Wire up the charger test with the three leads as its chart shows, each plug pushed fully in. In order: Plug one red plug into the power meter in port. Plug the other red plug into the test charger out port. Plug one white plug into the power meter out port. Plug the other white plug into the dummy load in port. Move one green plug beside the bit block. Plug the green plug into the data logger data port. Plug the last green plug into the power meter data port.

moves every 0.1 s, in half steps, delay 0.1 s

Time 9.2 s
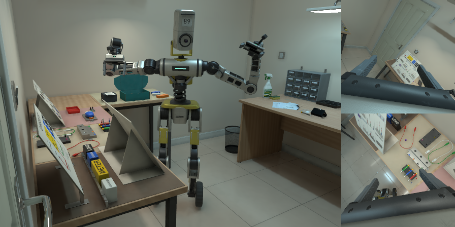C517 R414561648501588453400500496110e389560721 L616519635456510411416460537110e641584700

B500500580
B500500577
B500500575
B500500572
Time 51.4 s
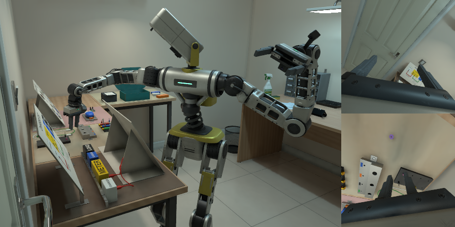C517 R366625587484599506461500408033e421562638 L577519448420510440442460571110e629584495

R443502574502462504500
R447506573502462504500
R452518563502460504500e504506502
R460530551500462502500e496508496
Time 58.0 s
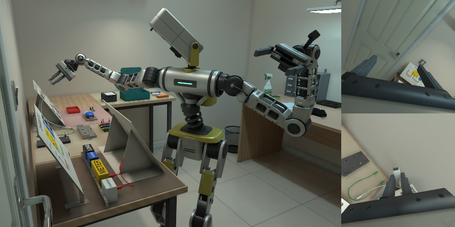C517 R327566619428556458436423507016e429570644 L576519448420510440442460571110e629584495

R514426527473518512500
R518424527471516510500e508510503
R522422526471514508500e504508500
R529420522471512508500e506504502
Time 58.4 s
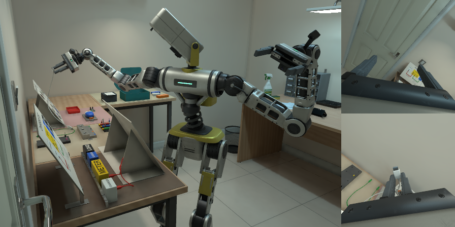C517 R330549625419541458445423531016e432571646 L577519448420510440442460571110e629584495

R541420517473510510500e508504505
R551424513473508508500e510508505
R557434510474504506500
R562444506474502504500
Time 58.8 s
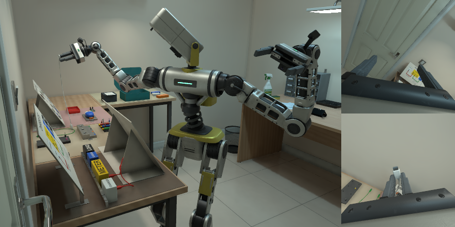C517 R340533629414527457452428550016e433573646 L577519448420510440442460571110e629584495

R568452501476500502500
R576458497476498500500e516514505
R585462490478494497500e514514503
R591468484478492495500e514512505
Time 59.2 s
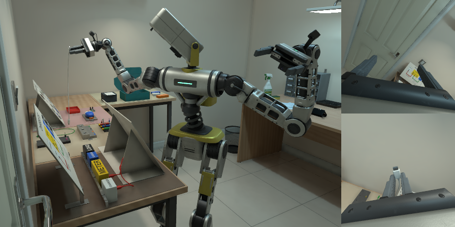C517 R356522629414517453453438563016e437575648 L576519448420510440442460571110e629584495

R600476481481490491500e516514505
R606486479481486489500
R608496475481484487500
R606506475481484483500
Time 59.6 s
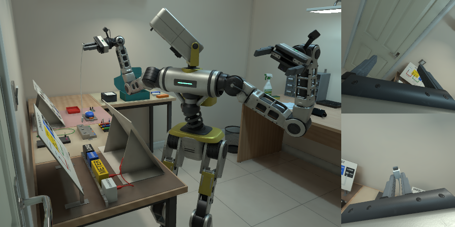C517 R378518625419515444444452567016e441578649 L576519448420510440442460571110e629584495

R600516475485486481500
R590526474487486479500e520518501
R572538469492486475500
R556546466496484476500
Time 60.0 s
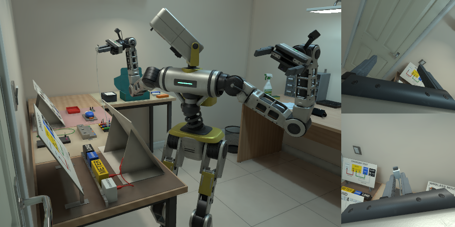C517 R399522620427520434432468566016e446582650 L577519448420510440442460571110e629584495

R547546459498486476500
R539546453500486474500
R528550448502488472500
R518556445506488472500
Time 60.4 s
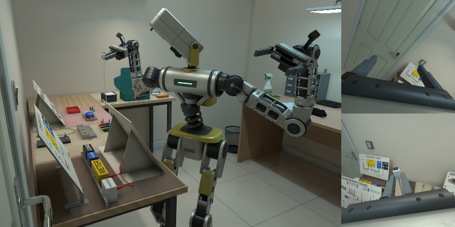C517 R408532610439532428421483559016e451586650 L577519448420510440442460571110e629584495

R504566440510488473500
R492574435514488471500
R483572429518490471500e492494501
R479568424520490471500e480480503
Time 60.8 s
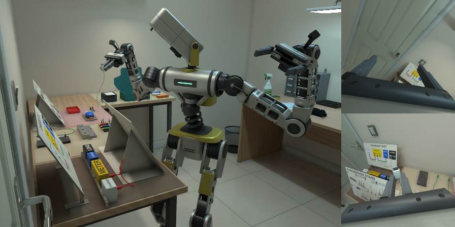C517 R408547597454550426414496551016e453588650 L577519448420510440442460571110e629584495

R479562418520492473500e470468504
R482558417520492473500e462456503
R488556415522494473500e450446501
R496554416524494474500e440440494
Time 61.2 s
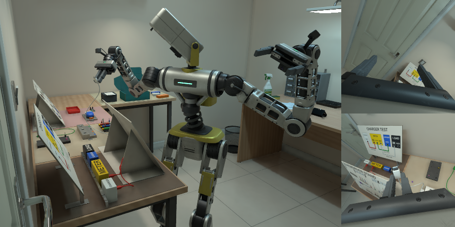C517 R405561579471569433411507546016e447582651 L577519448420510440442460571110e629584495

R502554418526494474500e431438483
R503554420526496476500e428438471
R509556420528498476500e423438457
R513556421530498478500e420440444
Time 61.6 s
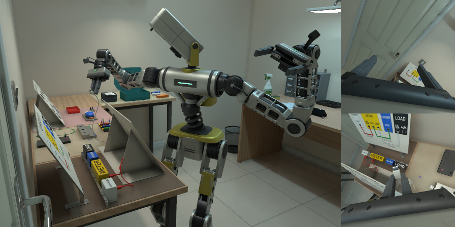C517 R405571563487583445412515544016e433569647 L577519448420510440442460571110e629584495

R517558423531502480500
R523560427531504482500
R529562434531506486500
R532562436533508486500
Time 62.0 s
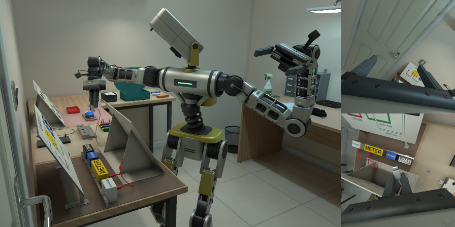C517 R410586545502595470415518550016e416556633 L576519448420510440442460571110e629584495

R534560438533510486500
R536560438533512486500
R538562436529516488500
R542566435527520490500e477494388
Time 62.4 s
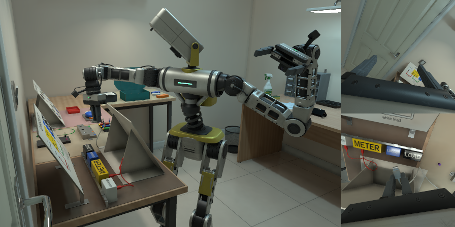C517 R418600531510599494422512561016e405551609 L576519448420510440442460571110e629584495

R548568437523522491500e487498395
R552570439516526495500e496508404
R554572441512528499500e504516408
R554568443510528499500
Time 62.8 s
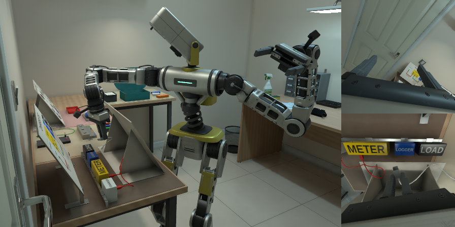C517 R429615518516598508435505576016e402551585 L577519448420510440442460571110e628584495

R545554453506526498500
R534540466504520500500
R519526479502512500500
R511514489502506500500
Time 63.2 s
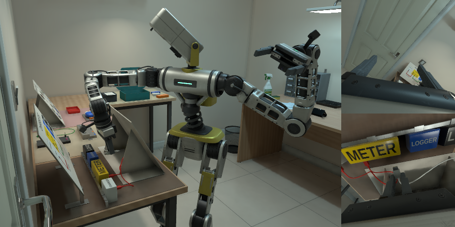C517 R438626509518598510448500586016e404555570 L576519448420510440442460571110e629584495

hold
hold
hold
R500500500
R500504500
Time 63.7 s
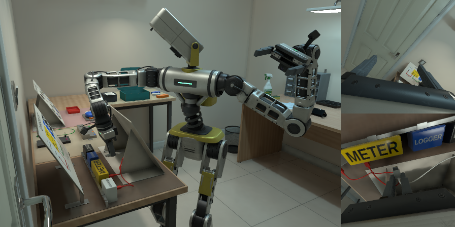C517 R438627508518598511450500586016e405556568 L576519448420510440442460571110e629584495

R498526498500502500500
R496548498
R494552498500502500500
R494544498
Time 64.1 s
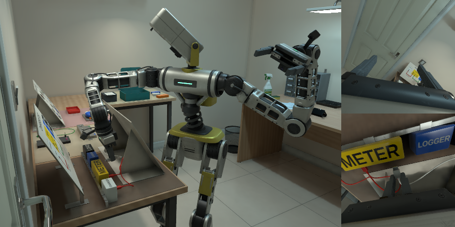C517 R438634507518598511450500587016e405558567 L576519448420510440442460571110e629584495

R494530498498502500500
R494516498
R496506498
hold
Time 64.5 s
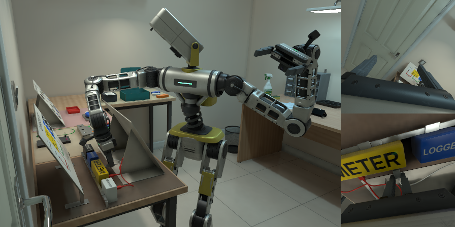C517 R437640507518598510451500587016e405561566 L576519448420510440442460571110e629584495

hold
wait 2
R492500495
R483498491502502502500
R481498491
